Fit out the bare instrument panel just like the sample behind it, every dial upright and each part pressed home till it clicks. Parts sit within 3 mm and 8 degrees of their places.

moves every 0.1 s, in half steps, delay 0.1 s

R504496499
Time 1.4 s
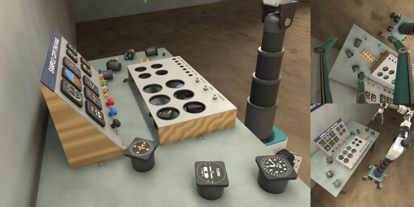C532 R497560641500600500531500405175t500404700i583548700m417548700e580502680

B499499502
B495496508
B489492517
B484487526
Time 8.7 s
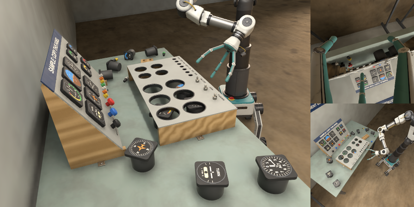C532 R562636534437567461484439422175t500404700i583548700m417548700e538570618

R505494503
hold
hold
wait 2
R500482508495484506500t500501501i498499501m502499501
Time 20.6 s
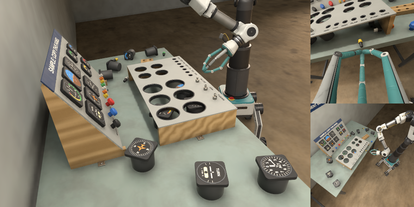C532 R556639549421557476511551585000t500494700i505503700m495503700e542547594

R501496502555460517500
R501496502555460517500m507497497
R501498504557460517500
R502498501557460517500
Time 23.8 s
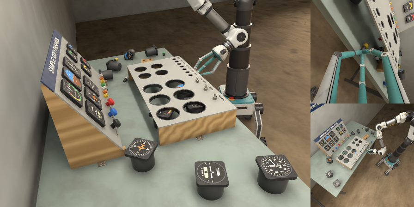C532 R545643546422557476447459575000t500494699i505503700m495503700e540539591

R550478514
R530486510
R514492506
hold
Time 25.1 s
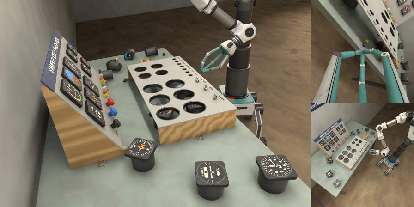C532 R553639548421557476458479588000t500494699i505503700m495503700e542542592

R502496501439544483500
R502496501443542483500
R502496501448536486500
R501494502455532488500
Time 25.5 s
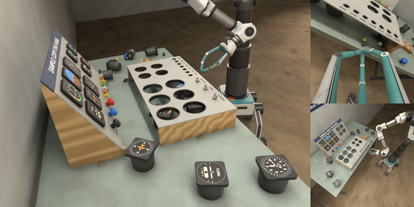C532 R553639548422557476480512597000t500494699i505503700m495503700e540547595

R501496502457530488500
R502496501454534486500
R502496501447538484500
R502496501448538486500
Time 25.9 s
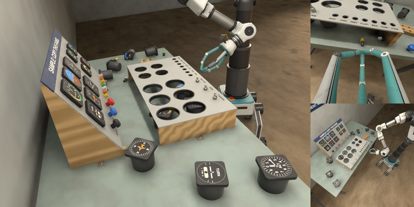C532 R553638548422557476500538593000t500494699i505503700m495503700e539550598

R502494501450536487500
R502496501455532488500
R502496501459530487500
R502496501454532486500
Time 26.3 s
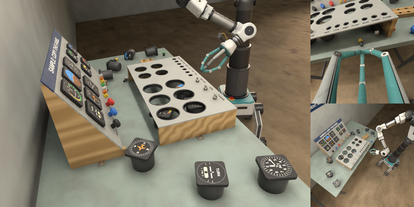C532 R553638548421557476520560578000t500494699i505503700m495503700e538554601

R502494501448536486500e494516516
R502496501444540485500
R502496501443542483500
R502496499447538484500
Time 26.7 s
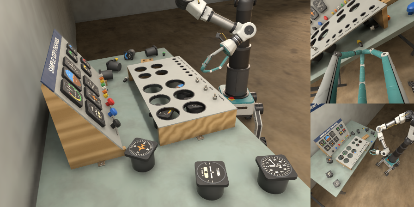C532 R553638548421557476540576550000t500494699i505503700m495503700e538557604

R500496500454534486500
R493502498462528490500
R489506497469522493500
R487508498477514494500
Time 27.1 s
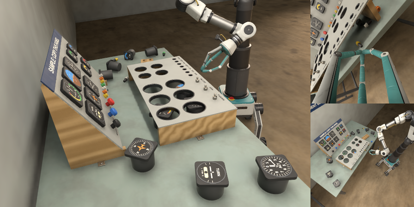C532 R552638548421557477552582524000t500494699i505503700m495503700e538560607

R491504498486508496500
hold
hold
hold
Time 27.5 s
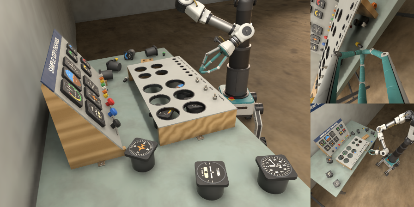C532 R551639547422557476555582517000t500494699i505503700m495503700e537561608

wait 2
R502498501514490504500
R502498501530480510500
R502498501544470514500
R502496501550464514500
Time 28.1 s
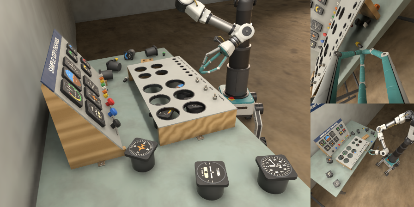C532 R551639547421557476549581532000t500494699i505503700m495503700e537560607

R502496501555460515500
R501496502555460515500
R501498502555460517500
R502498501555460517500
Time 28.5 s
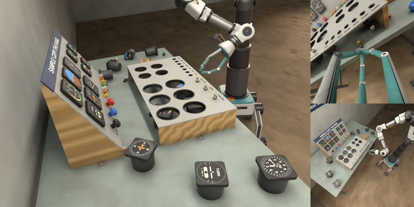C532 R551639547421557476531570564000t500494699i505503700m495503700e537556604

R502498501557460517500e503468474
R502496501557460517500
R501496502557460517500
R501496502555460517500
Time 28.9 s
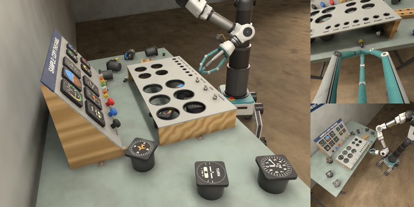C532 R551639547421557476508547588000t500494699i505503700m495503700e538551599

R501498504555460515500
R503498503555460515500
R502496501557460517500
R502496501557458517500
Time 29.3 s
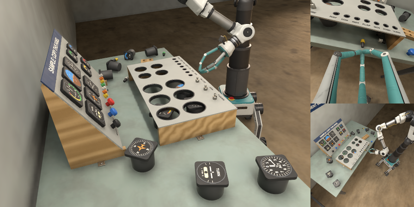C532 R551639547421557476484518597000t500494699i505503700m495503700e539547596

R502496501557458517500
R502498501555460515500
R501498502555460517500
R501498502555462517500
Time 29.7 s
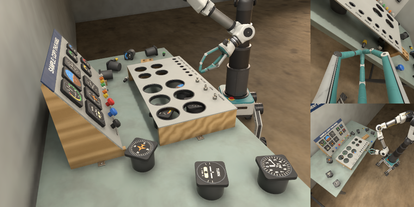C532 R551639547421557476461485591000t500494699i505503700m495503700e540543593

R496502499550464514500
R487508498541470511500
R469520493527480507500
R455528490514490504500
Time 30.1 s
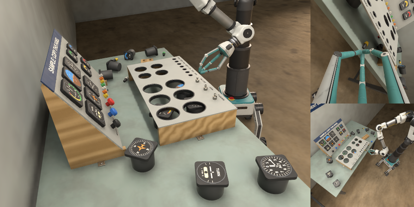C532 R549641547422557476448461576000t500494699i505503700m495503700e541540591

R455524488
R464514490
R473504493
R477498494
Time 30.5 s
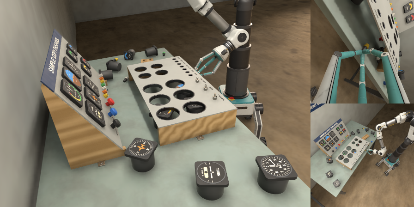C532 R542644545421557476448459574000t500494699i505503700m495503700e540540592

R482496495
R484498496
R489498497
R491498498
